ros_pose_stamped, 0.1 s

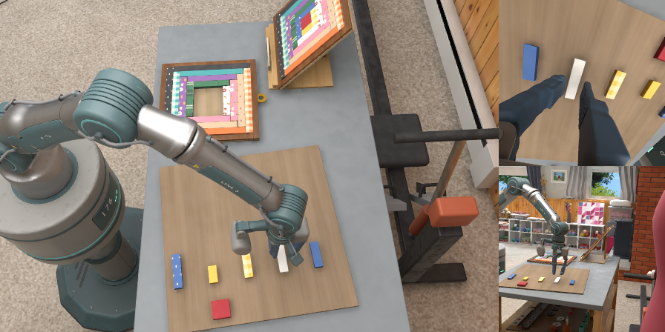R 654 -88 61, -6 -2 -100, -95 -30 7, 28. Base. Camera 693 -458 1163, -12 47 -88, 98 18 -4
pose: {position: {x: 0.6542, y: -0.0884, z: 0.0612}, orientation: {x: 0.808, y: -0.589, z: -0.018, w: 0.027}}
gripper: {position: 0.0279}
base: {forward: 0.0000, left: 0.0000, turn_left: 0.000}

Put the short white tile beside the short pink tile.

pose: {position: {x: 0.6546, y: -0.0880, z: 0.0394}, orientation: {x: 0.808, y: -0.589, z: -0.017, w: 0.027}}
